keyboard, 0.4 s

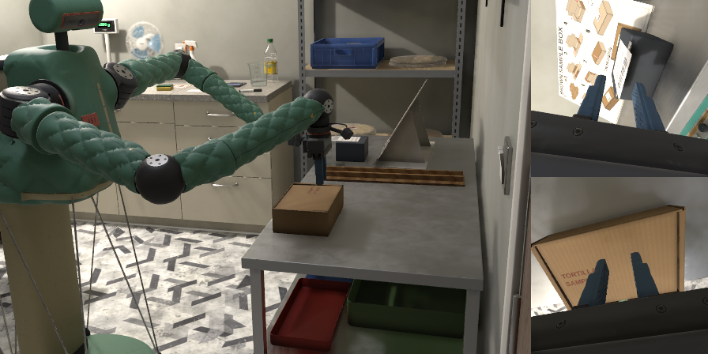R 138 531 1713, 3 100 -1, -28 0 -96, 30. L 191 577 2432, 95 12 -29, -11 99 3, 35. Base. Camera 666, -1 29 96, 100 4 0

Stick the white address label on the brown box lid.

R> d1 f1 L> d34 f9 s9 B 0 0 0.1
